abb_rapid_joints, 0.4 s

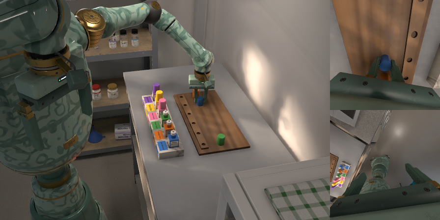R joints 137 39 -103 95 -101 128 -170, 408 -202 500, 0 0 -100, 0 -100 0, 110. L joints 63 86 -101 77 115 -58 -56, 292 628 36, 0 -1 -100, -85 -53 0, 29. Torso joints 435. Base. Camera 822 -502 879, -44 68 -59, 84 54 0
T_ROB_R: MoveAbsJ [137.1,39.5,-103.1,95.2,-101.2,128.4,-170.3], vmax, fine, tool0;
T_ROB_R: g_MoveTo 110.0;
T_ROB_L: MoveAbsJ [63.1,86.5,-100.8,76.7,115.1,-58.2,-55.9], vmax, fine, tool0;
T_ROB_L: g_MoveTo 29.2;
Set_torso [434.7];
Set_base [0.0,0.0,0.0];

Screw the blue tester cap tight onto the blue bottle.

T_ROB_R: MoveAbsJ [137.1,39.5,-103.2,95.2,-101.2,128.4,-170.3], vmax, fine, tool0;
T_ROB_L: MoveAbsJ [66.8,92.2,-96.3,90.0,109.8,-66.8,-25.0], vmax, fine, tool0;
T_ROB_L: g_MoveTo 23.3;
